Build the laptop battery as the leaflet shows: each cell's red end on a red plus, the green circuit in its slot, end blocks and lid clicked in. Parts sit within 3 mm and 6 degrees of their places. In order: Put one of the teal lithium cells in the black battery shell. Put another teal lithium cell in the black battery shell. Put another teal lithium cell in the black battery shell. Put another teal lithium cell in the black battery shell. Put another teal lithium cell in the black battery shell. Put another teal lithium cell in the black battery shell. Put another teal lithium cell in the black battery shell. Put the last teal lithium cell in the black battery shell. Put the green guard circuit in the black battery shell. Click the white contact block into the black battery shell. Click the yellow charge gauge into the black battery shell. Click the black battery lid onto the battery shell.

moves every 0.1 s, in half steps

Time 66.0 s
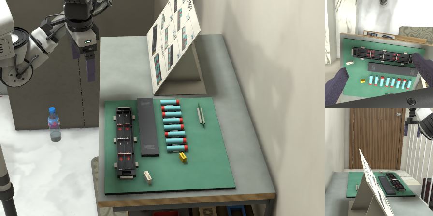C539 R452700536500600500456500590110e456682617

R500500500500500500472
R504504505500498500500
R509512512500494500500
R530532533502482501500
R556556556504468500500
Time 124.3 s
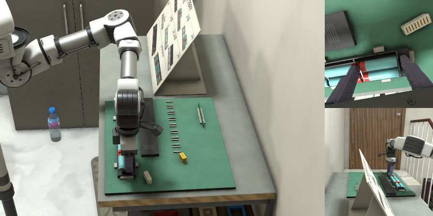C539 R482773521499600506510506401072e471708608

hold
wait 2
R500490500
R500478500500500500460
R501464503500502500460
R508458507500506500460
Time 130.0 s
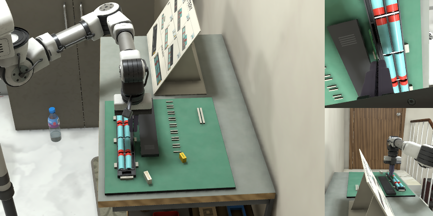C539 R484767549500600504400500490002e461715634

R492510493
hold
hold
hold
R500508500
R502516501
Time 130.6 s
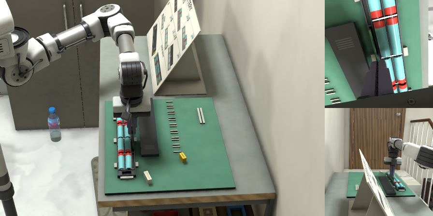C539 R483768548499600504400500490002e462717634

R502520501
R500516500
R499508497
R500502496
R502504496496500498500
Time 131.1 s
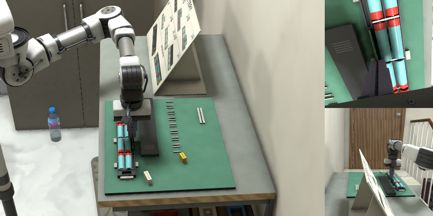C539 R484771548500600504400500490002e462718634

R500506500494500499510
R500504500494500499500
hold
R500500500
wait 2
R500492500
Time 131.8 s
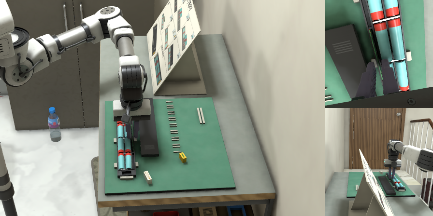C539 R484772548500600501400500490012e461719636

R500482500500500500540
R502474496500504500540
R505474487500512500540
R515482456499536502540
R527492426499564502533
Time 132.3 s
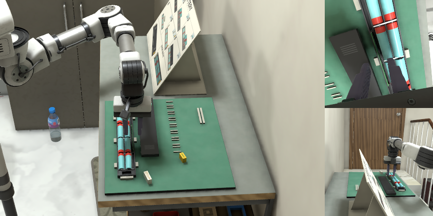C539 R485767544500600501400500502037e463717632

R538500395500590500500
R544502378500606500500
R546502372500610500500
R543502380498604499500
R532502408498580499500
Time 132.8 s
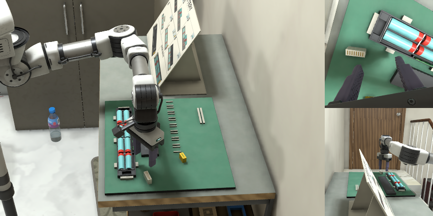C539 R495767515500600501438499578056e475720602

R521504441498552499500
R510504474498526499500
hold
R503500499
hold
